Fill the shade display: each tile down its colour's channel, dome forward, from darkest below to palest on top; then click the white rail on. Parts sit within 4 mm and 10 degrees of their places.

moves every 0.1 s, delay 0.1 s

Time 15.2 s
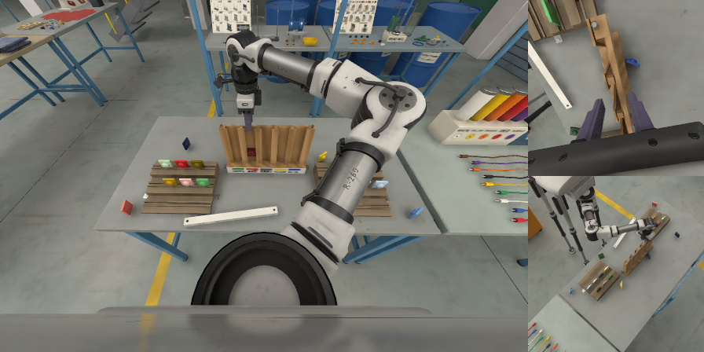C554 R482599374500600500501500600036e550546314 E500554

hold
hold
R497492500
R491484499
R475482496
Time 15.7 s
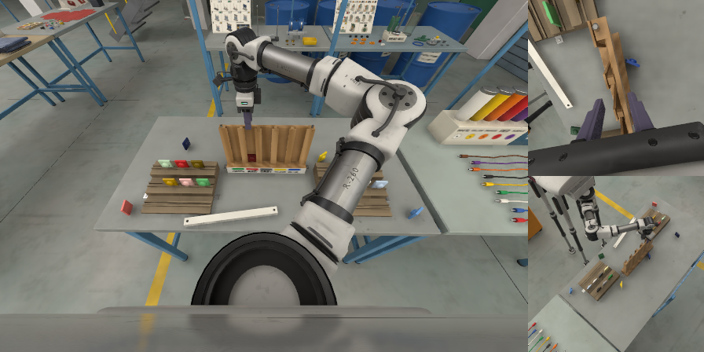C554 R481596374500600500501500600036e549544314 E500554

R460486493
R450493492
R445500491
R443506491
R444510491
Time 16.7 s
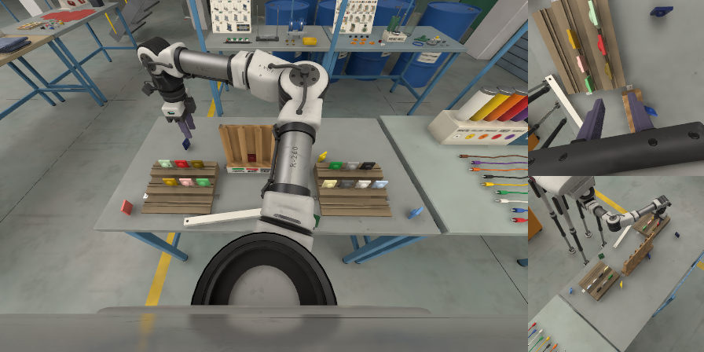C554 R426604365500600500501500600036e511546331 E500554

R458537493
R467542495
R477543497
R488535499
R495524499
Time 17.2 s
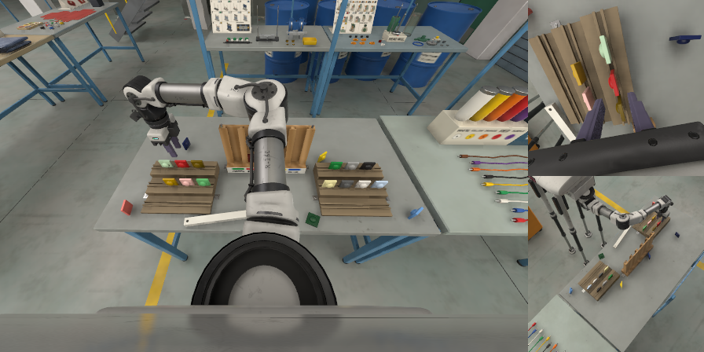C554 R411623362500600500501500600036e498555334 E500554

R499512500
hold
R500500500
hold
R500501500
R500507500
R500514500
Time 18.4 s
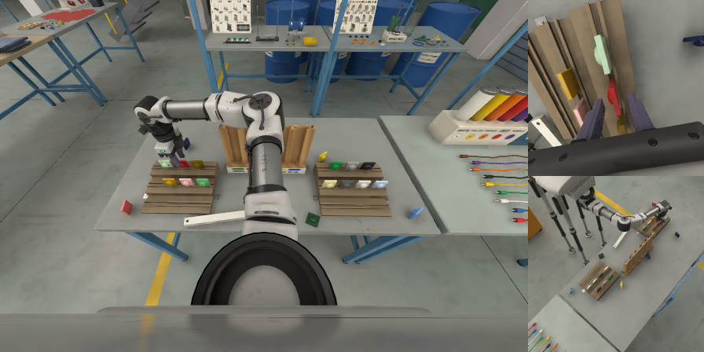C554 R411635362500600500501500600036e497562335 E500554

hold
hold
hold
R501493500
R501484500
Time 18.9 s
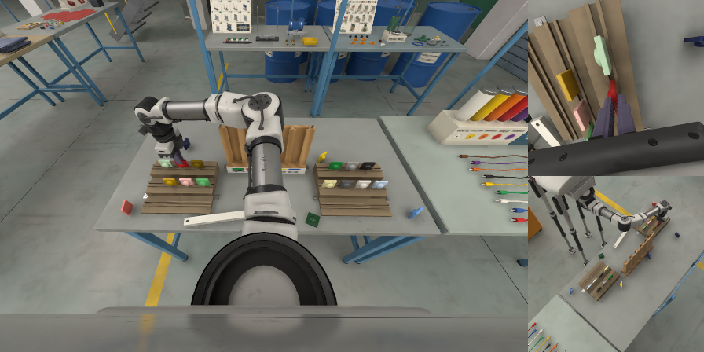C554 R410635362500600500501500600007e497562335 E500554

R503472500
R505463501
R512456502
R518453503
R525454504
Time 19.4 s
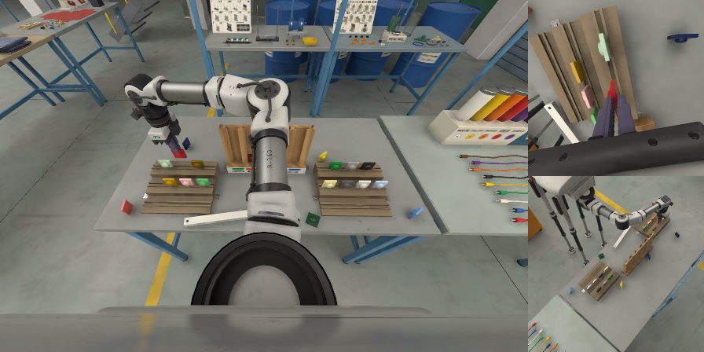C554 R414617362500600500501500600007e500554334 E500554

R530457504
R535461505
R538465506
R541469507
R543472507
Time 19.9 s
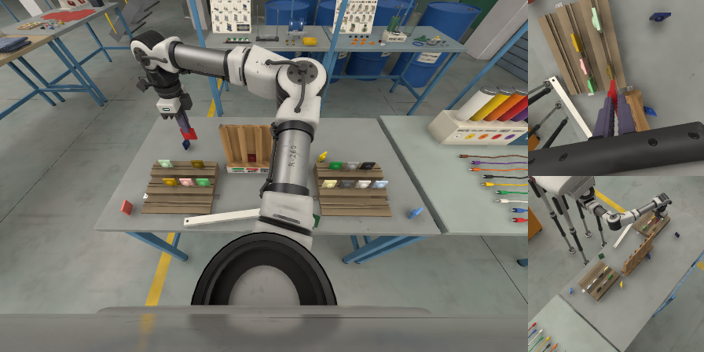C554 R432596365499600500501500600007e514543329 E500554

R546475507
R547478508
R549482508
R550486508
R551490508
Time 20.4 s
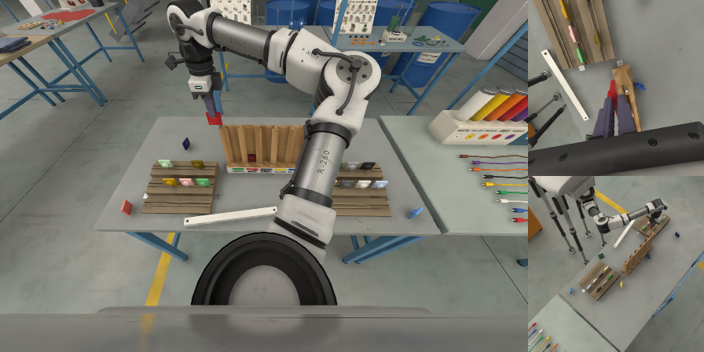C554 R460583370499600500501500600007e535538320 E500554

R550496508
R547505508
R540513507
R525517504
R511516502
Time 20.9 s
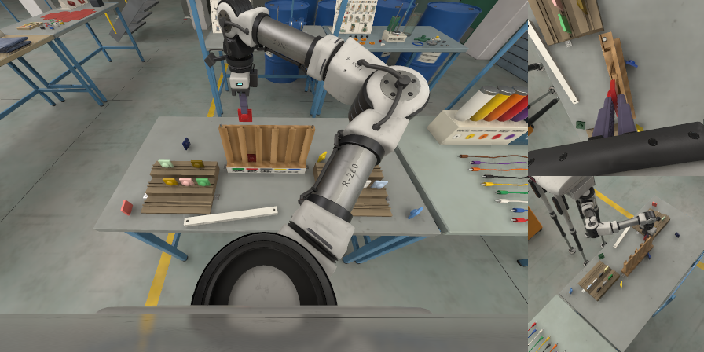C554 R482586374499600500501500600007e548541313 E500554

R503510501
R501503500
hold
hold
R499505500
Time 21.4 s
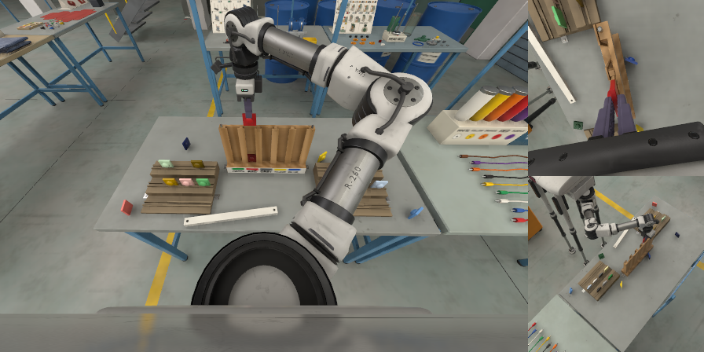C554 R483589374500600500501500600007e549542313 E500554

R498510500
R499513500
R500515500500499500529
R500518500
R500518500500500500500
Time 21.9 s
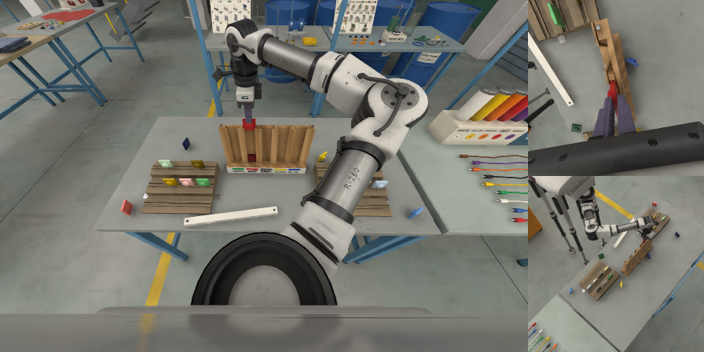C554 R482596374500600500500500600007e550545314 E500554

R500511500
hold
R500500500
hold
hold
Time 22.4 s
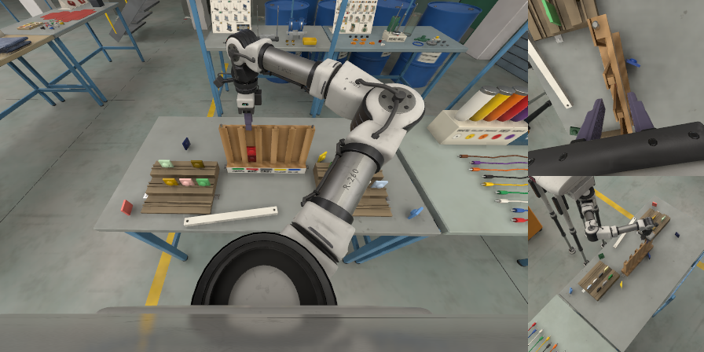C554 R482599374500600500501500600036e550547314 E500554

R498492499
R494485497500501500500
R481482491500503500500
R467485485500506500500
R456492480500510500500
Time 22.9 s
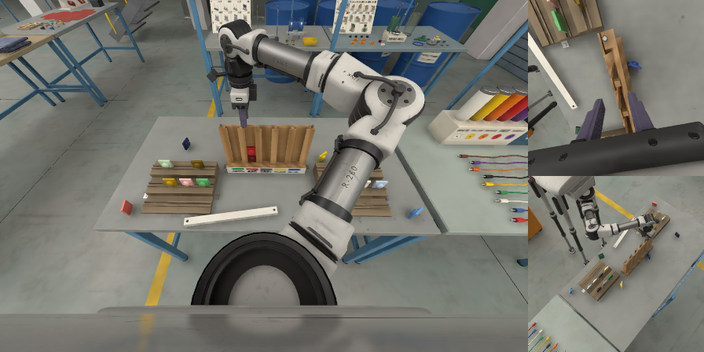C554 R477593372500600500504500600036e548544314 E500554

R452500478500514500500
R451507477500516500500e475499515
R451510478500517500500e473508518
R451512478500517500500e472507517
R451513478500517500500
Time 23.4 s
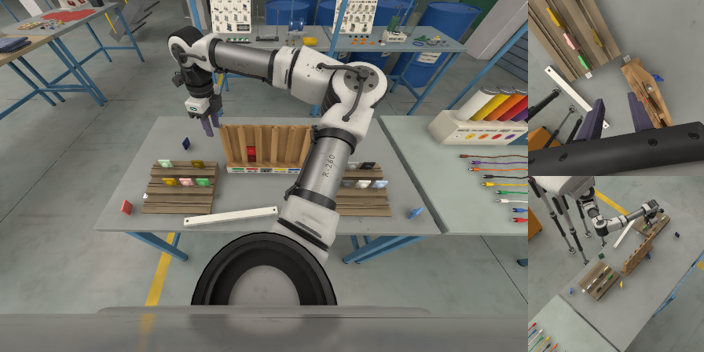C554 R451595360500600500531500595036e536541321 E500554

R452514477500517500500
R452516478500516501500
R453518479500516501500
R453518479500517500500
R453518478500517500500
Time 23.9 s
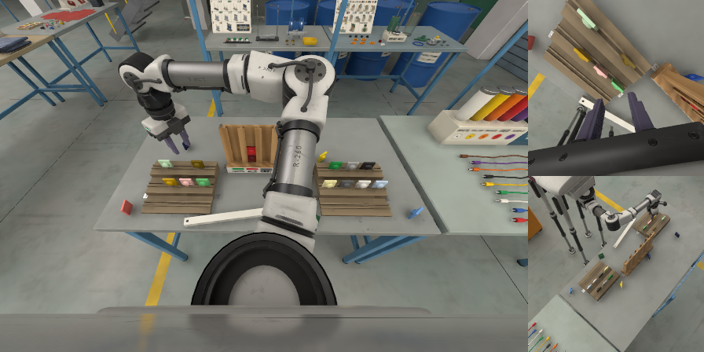C554 R426604347500600500558500581036e517542328 E500554

R453519478500516501500
R453520479500516501500
R454521480500517500500
R454522479500517500500
R455523479501516501500
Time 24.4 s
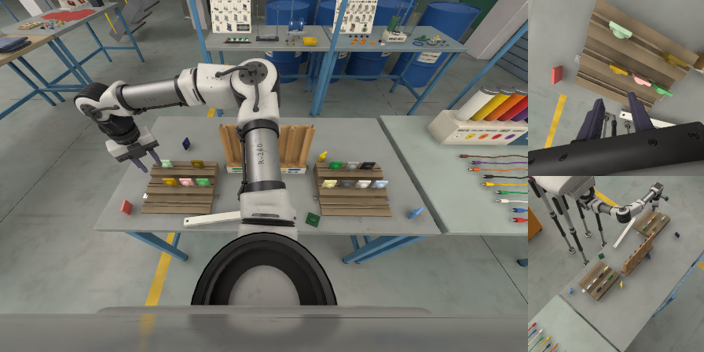C554 R401614336501600500580500559036e493544331 E500554

R455523479501516501500
R456524480500517500500
R456526480500517500500
R457528481500516501500
R461529483500513501500
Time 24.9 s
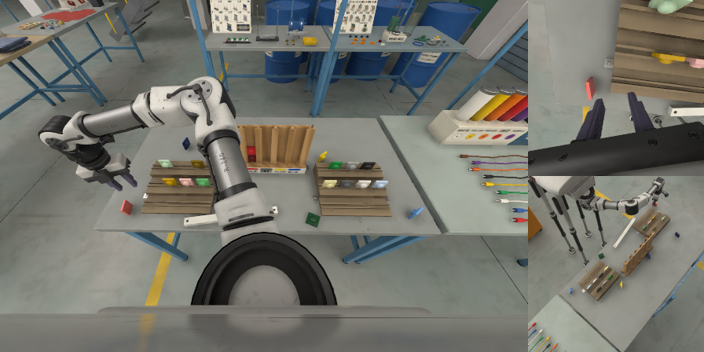C554 R377628324501600500595499532036e468551329 E500554

R467529485500510501500
R478525490501506500500
R489519495
R497510499
R500503500500500501500
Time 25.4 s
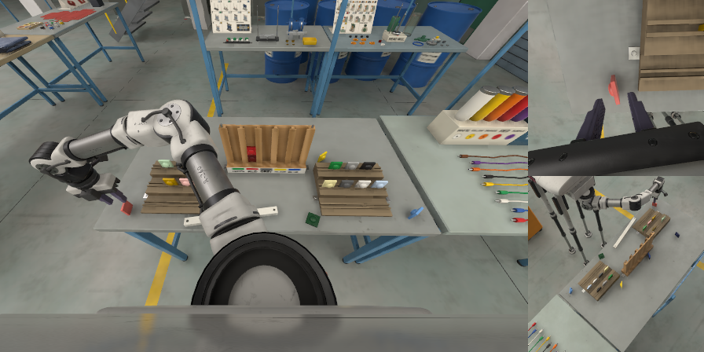C554 R364641318501600500598499520036e453560323 E500554

hold
R500500500
R500501500
R500507500500501500500
R500514500
R500517499500501500500
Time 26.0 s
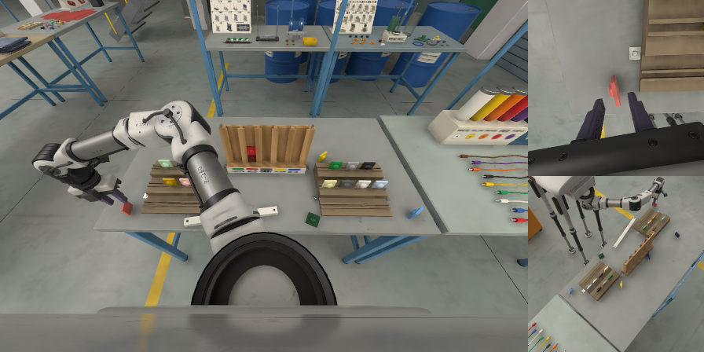C554 R364642318500600500598500519036e453561324 E500554

R500517499500501500464
R500511500
R499505500
hold
R500501500
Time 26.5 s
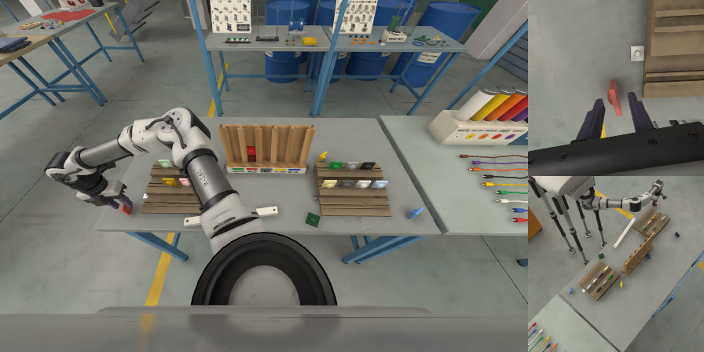C554 R364649318500600500598500518036e452565323 E500554

hold
hold
hold
hold
hold
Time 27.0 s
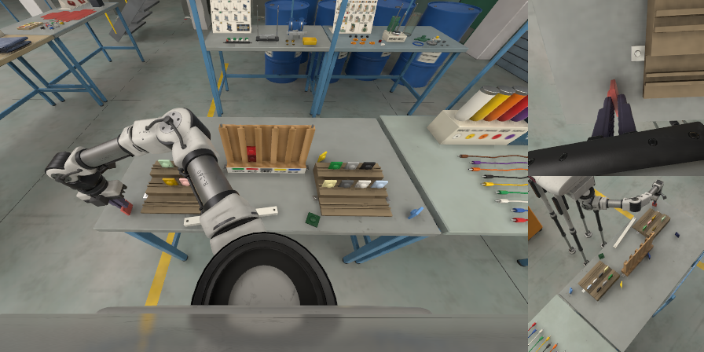C554 R364649318500600500598500518008e452565323 E500554

hold
R501492500
R503483502
R513474506500498500500
R525468511500495500500
R535466516500490500500
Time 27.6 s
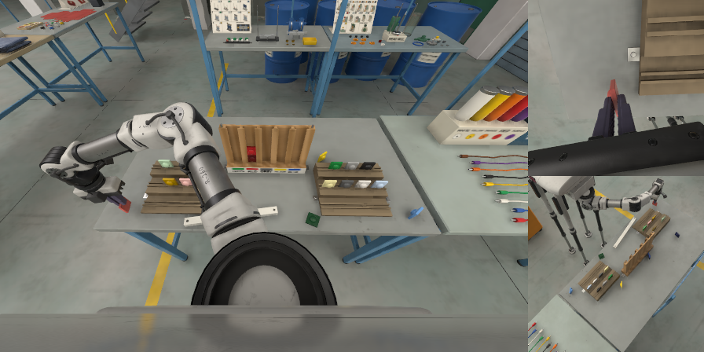C554 R367643319500600500598500519007e455561325 E500554

R540467518499486500500
R543469520499484499500
R545470520500483499500
R545472520500483499500
R546473521500483499500
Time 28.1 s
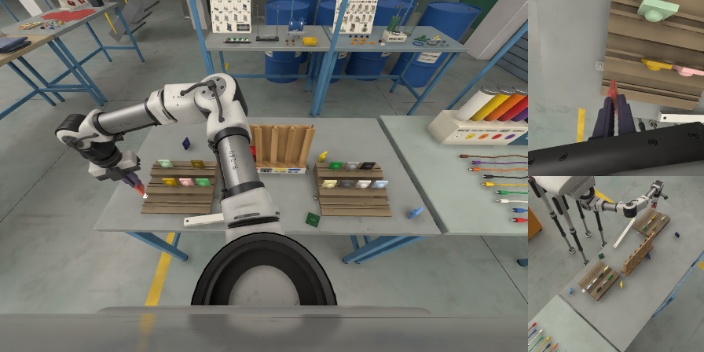C554 R388625329499600500590500543007e478549331 E500554

R546474521499483500500
R546474521499483500500
R546475521500483499500
R546475521500483499500
R546476521500484500500e543499494
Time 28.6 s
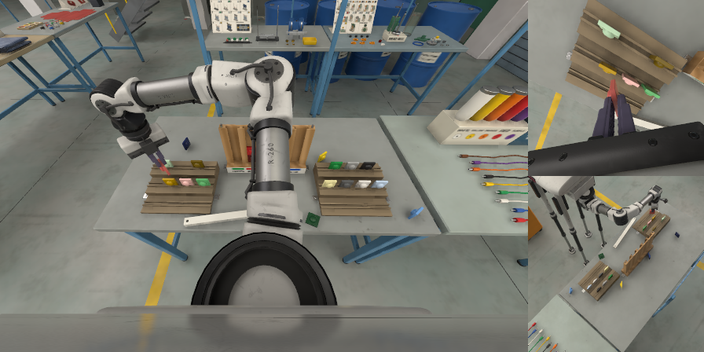C554 R412611341500600500573500569007e502542331 E500554

R547477522500484500500e543511496
R548478522500483499500e540512494
R548478522500483499500
R547479522500483499500
R548479522500483500500
